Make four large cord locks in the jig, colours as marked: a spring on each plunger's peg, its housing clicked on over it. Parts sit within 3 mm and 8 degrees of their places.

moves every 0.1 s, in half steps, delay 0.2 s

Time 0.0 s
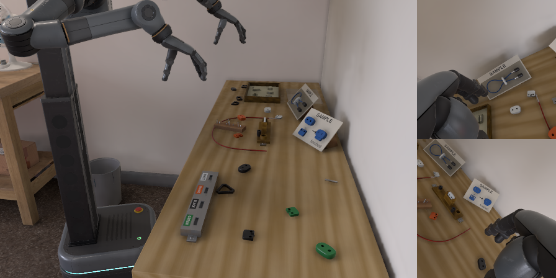C524 R477570543500600501598500518096t517487622i529606624m506607625r482607621e367533518 L520559655500600500402500482096t517513622i529394623m506393625r482393621e445510725

hold
R500502500 L500502500
R500510500e500510500 L500510500e500510500
R500520500e500522500 L500522500e500522500
R500530500e500532500 L500532500e500532500
R500540500e500538500 L500538500e500538500
R500548500e498542501 L500548500e500544500
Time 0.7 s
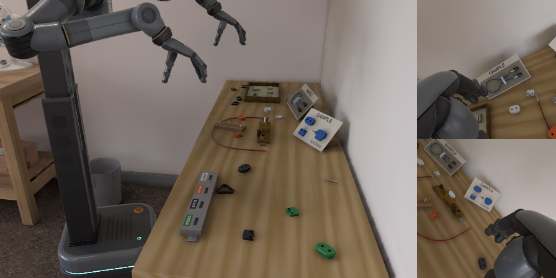C524 R477573543500600501598500518096t517487622i529606624m506607625r482607621e367537518 L520562655500600500402500482096t517513622i529394623m506393625r482393621e445514725

R500548500e498542501 L500550500e500544500
R500544500e500540500 L498544501e500542500
R500540500e500542500 L498538501e500540500
R498540501e500542500 L500538500e500540500
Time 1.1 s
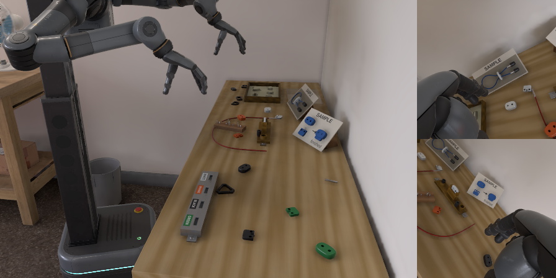C524 R477583543500600501598500518096t517487622i529606624m506607625r482607621e367546518 L520573655500600500402500482096t517513622i529394623m506393625r482393621e445523725

R498544501e500542500 L500544500e500542500
R500544500e500542500 L500546500e500544500
R500540500e500542500 L500540500e500542500
R500540500e500542500 L500538500e500542500
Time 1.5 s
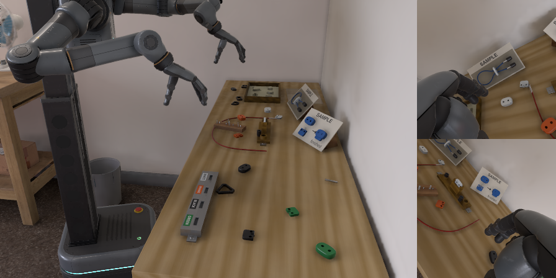C524 R477593543500600501598500518096t517487622i529606624m506607625r482607621e367555518 L520582655500600500402500482096t517513622i529394623m506393625r482393621e445533725

R500538500e500542500 L498538501e500540500
R500540500e500540500 L498540501e500540500
R500538500e500540500 L500538500e500538500
R500538500e500540500 L500540500e500540500
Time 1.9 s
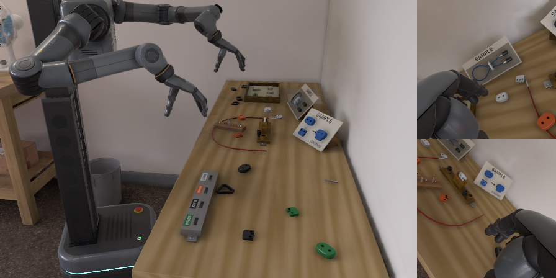C524 R477601543500600501598500518096t517487622i529606624m506607625r482607621e367564518 L520591655500600500402500482096t517513622i529394623m506393625r482393621e445542725

R500538500e500540500 L500540500e500540500
R498540501e500540500 L500538500e500540500
R498540501e500540500 L500538500e500540500
R500542500e500540500 L500542500e500540500
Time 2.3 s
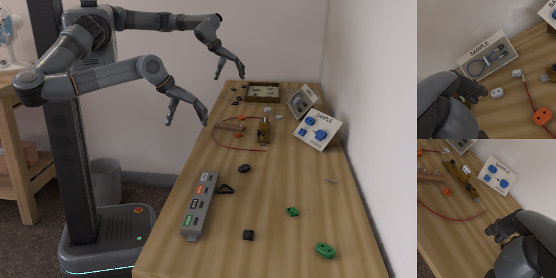C524 R477610543500600501598500518096t517487622i529606624m506607625r482607621e367573518 L520600655500600500402500482096t517513622i529394623m506393625r482393621e445551725

R500540500e500540500 L500542500e500540500
R500538500e500540500 L500538500e500540500
R500534500e502538499 L500534500e500538500
R500528500e502538499 L500528500e500536500
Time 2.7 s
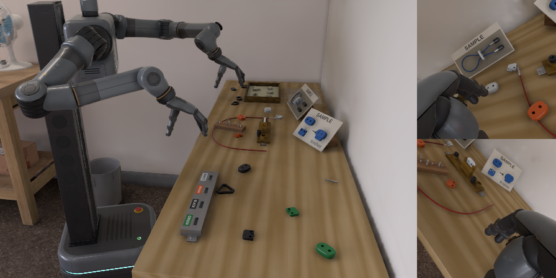C524 R477619543500600501598500518096t517487622i529606624m506607625r482607621e367582518 L520609655500600500402500482096t517513622i529394623m506393625r482393621e445559725

R500518500e502526499 L500518500e500524500
R500508500e502512499 Le500510500
hold
hold
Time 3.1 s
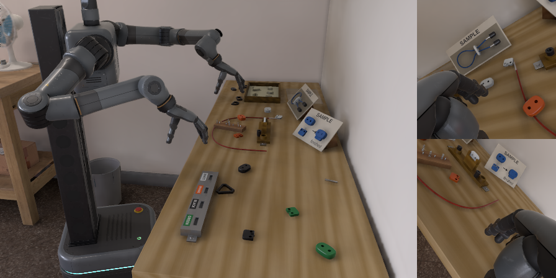C524 R477624543500600501598500518096t517487622i529606624m506607625r482607621e367588518 L520614655500600500402500482096t517513622i529394623m506393625r482393621e445565725

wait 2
Rm500499500
Rm500488501r501494501
Rm500457489r503467498
Ri500499500m500442465r505439475
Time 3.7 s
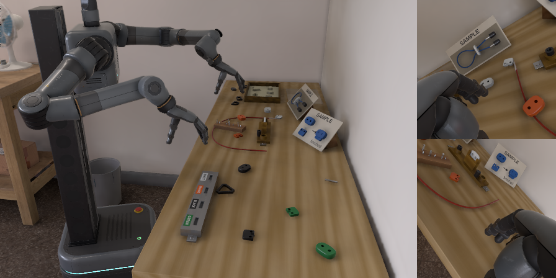C524 R477625543500600501598500518096t517487622i529606624m506606625r482607621e367588518 L520614655500600500402500482096t517513622i529394623m506393625r482393621e445565725

Rm500456456r504445454
Rm500480466r502470451
Rr500492473
Rm500498493
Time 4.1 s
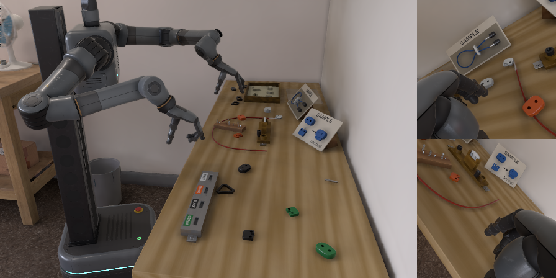C524 R477625543500600501598500518072t517487622i529605624m506547587r487543587e367588518 L520614655500600500402500482096t517513622i529394623m506393625r482393621e445565725

Rm500499495r500500495
R503498505t500505501i499490501 L496500505
R515494514502504499500t500510502i499485501 L489498515
R528490529504508499500t500510501i499485497 L479494532
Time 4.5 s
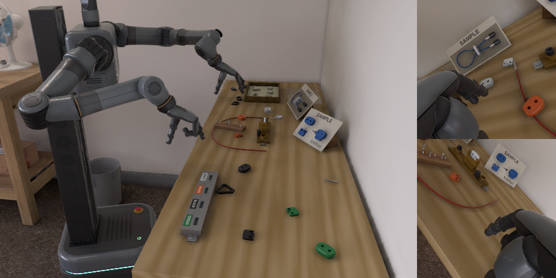C524 R477625543500600501598500518070t517487622i529604624m506544576r487540569e367588518 L520614655500600500402500482096t517513622i529394623m506393625r482393621e445565725

R544486545504512499500t500511500i499487490 L470492551
R558482557507514500500t500511494i499487485 L459490566
R568482567509516499500t500513488i499490488 L450488578
R572482574510518497500t500512485i500497494 L447486584
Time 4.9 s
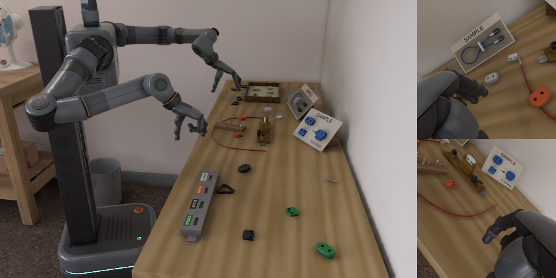C524 R485622551500600504599499511046t517501623i527583618m506544575r487540567e380590514 L515612663500600500402500482096t517513622i529394623m506393625r482393621e438563735

R572484574510518497500t500510492i500500499 L446484586
R574488573510518497500t500510500i499490497m500500498r500500498 L446484586
R575490574510520497500t500501498i500498500m500501500r500499500 L446486586
R575492574510520497500t501503498i500496499m500500499r500500499 L448486582
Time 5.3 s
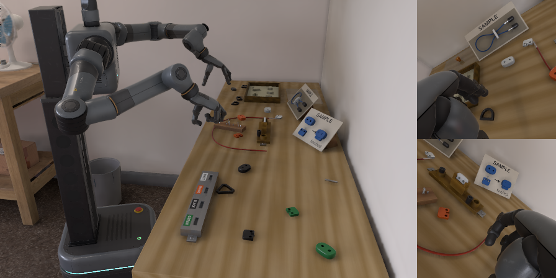C524 R501619567502599511600499498028t517516610i527577609m506544575r487540567e404591514 L503609681501600500402501482096t517513622i529394623m506393625r482393621e421558750

R573496575510518497500t501510494i500492497m500500498r500500498 L453488573
R573498575510518497500t500499498i500503500m500500501r500500501 L461490560
R575500577510518497500 L473492541
R576500576512518499500r500500502 L486496525
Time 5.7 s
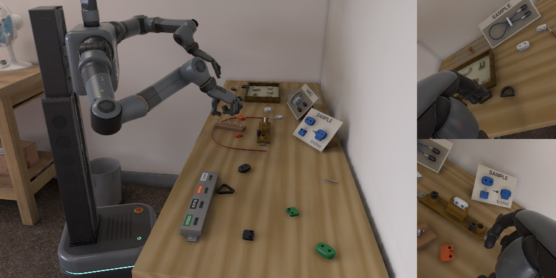C524 R517618583504598518599498484015t518524607i526568606m506544573r487540565e427595523 L492606698501600500402501482096t517513622i529394623m506393625r482393621e403551758

R576502576512518499500i500503501 L495500511
R573504575510518497500 L500500503
R572506576510520497500
R572508576510520497500
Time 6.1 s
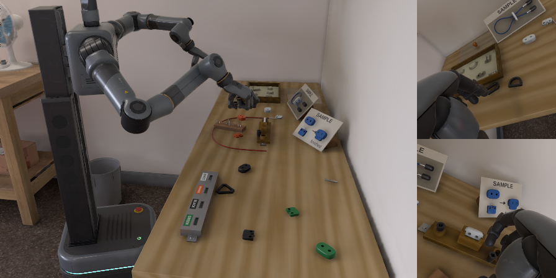C524 R534618600508597524595500470026t517517607i527575609m506544575r487540567e444599539 L489606703500600500402500482096t517513622i529394623m506393625r482393621e399549759

R573512575510518497500
R572520574512518499500
R570528573512518499500
R570536573510516497500
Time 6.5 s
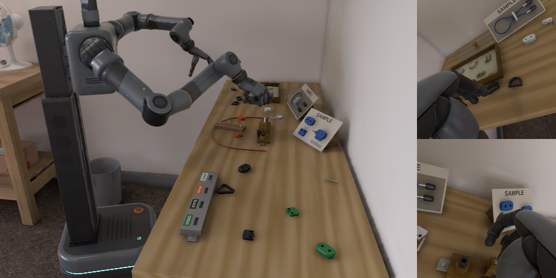C524 R550619617513595529590501456026t517517607i527576609m506544575r487540567e457599558 L489605703500600500402500482096t517513622i529394623m506393625r482393621e399549759

R567546570510516497500
R561552565510516497500
R553554558509514499500
R541548547507512500500
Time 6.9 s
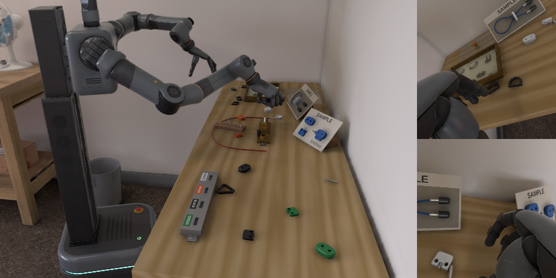C524 R566627632518592534584504446026t517517607i527576609m506544575r487540567e464595579 L489605703500600500402500482096t517513622i529394623m506393625r482393621e399549759

R529536533504508499500
R517524520503504498500
hold
R498506501
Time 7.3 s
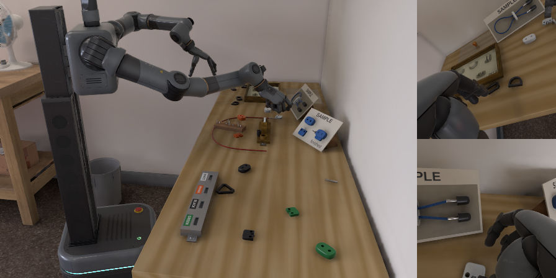C524 R574635641521591536580506440026t517517607i527576609m506544575r487540567e466589594 L489606703500600500402500482096t517513622i529394623m506393625r482393621e399549759

hold
hold
hold
R500510503t500502500i500498500
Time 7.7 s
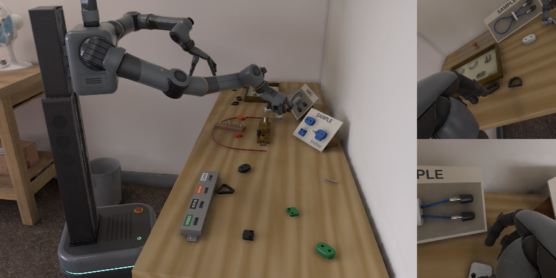C524 R575636642521591536579506439026t517517607i527576609m506544575r487540567e465589594 L489605703500600500402500482096t517513622i529394623m506393625r482393621e399549759

R499520506m500500499r500500499
R500526507m500499500r500501500
R501530509t500502500i500498500m500500499r500500499
R501528509t500500501i500499500m500500501r500500501
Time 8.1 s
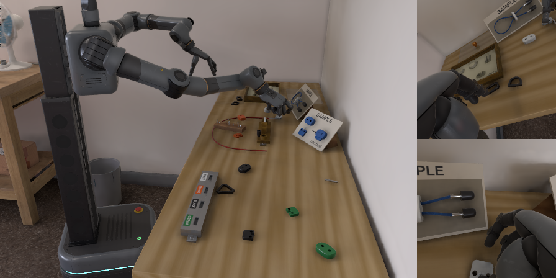C524 R575639643521591536579506439024t517519607i526574609m506544575r487540566e465589596 L489605703500600500402500482096t517513622i529394623m506393625r482393621e399549759

R501520504
R500512503t500499500i500501500
R501508502
hold
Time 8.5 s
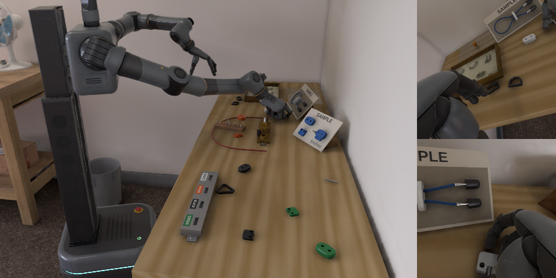C524 R575644644521591536579506440022t517519608i526573609m506544575r487540567e464588601 L489605703500600500402500482096t517513622i529394623m506393625r482393621e399549759

hold
hold
Rt500504501i500496501
hold
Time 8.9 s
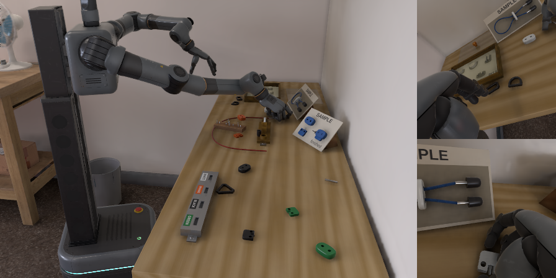C524 R575644644522591536579505440023t517519607i526573608m506544575r487540567e464587602 L489605703500600500402500482096t517513622i529394623m506393625r482393621e399549759

Ri500495500
Rt500503500i500495500
Ri499495500
Rt499503500i499495500
Rt499503500i499495500
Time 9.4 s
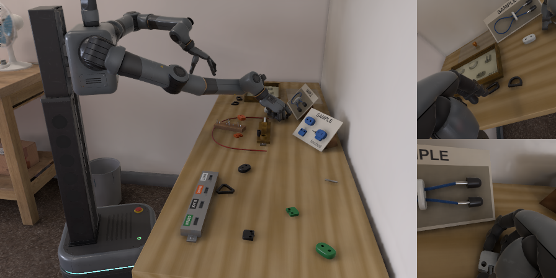C524 R575644644521591536579505440016t518523607i526567609m506544575r487540567e464587602 L489605703500600500402500482096t517513622i529394623m506393625r482393621e399549759

Rt499504500i499495500
Rt500501500i500499499m500500499r500500499
Rt500502499i500498498m500500497r500500497
Rt500502499i500497498
